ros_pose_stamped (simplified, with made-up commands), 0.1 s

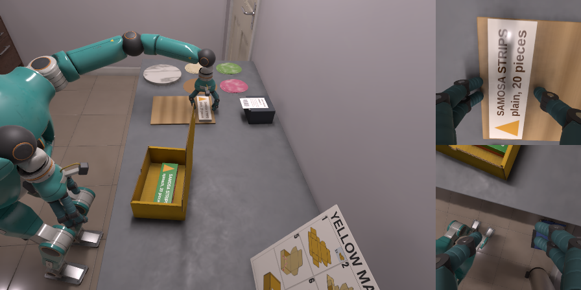R 412 -223 950, 14 12 -98, 51 -86 -3, 75, tips 0 -47 146, 12 46 147, -12 45 147. L 644 423 827, 0 -1 -100, -98 -22 0, 73, tips 0 46 145, 12 -44 147, -12 -44 147. Base. Camera 758 -554 1537, -2 72 -69, 99 11 8
right_pose: {position: {x: 0.4120, y: -0.2229, z: 0.9504}, orientation: {x: -0.961, y: -0.261, z: -0.085, w: 0.041}}
right_gripper: {position: 0.0754}
right_thumb: {thumb_x: 0.0000, thumb_y: -0.0470, thumb_z: 0.1457}
right_index: {index_x: 0.0115, index_y: 0.0457, index_z: 0.1465}
right_middle: {middle_x: -0.0115, middle_y: 0.0453, middle_z: 0.1467}
left_pose: {position: {x: 0.6445, y: 0.4232, z: 0.8269}, orientation: {x: 0.780, y: -0.626, z: 0.000, w: 0.003}}
left_gripper: {position: 0.0725}
left_thumb: {thumb_x: 0.0000, thumb_y: 0.0456, thumb_z: 0.1455}
left_index: {index_x: 0.0115, index_y: -0.0441, index_z: 0.1466}
left_middle: {middle_x: -0.0115, middle_y: -0.0441, middle_z: 0.1465}
base: {forward: 0.0000, left: 0.0000, turn_left: 0.000}

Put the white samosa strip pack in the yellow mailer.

right_pose: {position: {x: 0.4122, y: -0.2227, z: 0.9502}, orientation: {x: -0.961, y: -0.261, z: -0.085, w: 0.041}}
right_gripper: {position: 0.0749}
right_thumb: {thumb_x: 0.0000, thumb_y: -0.0468, thumb_z: 0.1458}
right_index: {index_x: 0.0115, index_y: 0.0460, index_z: 0.1465}
right_middle: {middle_x: -0.0115, middle_y: 0.0447, middle_z: 0.1471}
left_pose: {position: {x: 0.6445, y: 0.4231, z: 0.8270}, orientation: {x: 0.780, y: -0.626, z: 0.000, w: 0.003}}
left_gripper: {position: 0.0629}
left_thumb: {thumb_x: 0.0000, thumb_y: 0.0411, thumb_z: 0.1455}
left_index: {index_x: 0.0115, index_y: -0.0395, index_z: 0.1466}
left_middle: {middle_x: -0.0115, middle_y: -0.0395, middle_z: 0.1465}
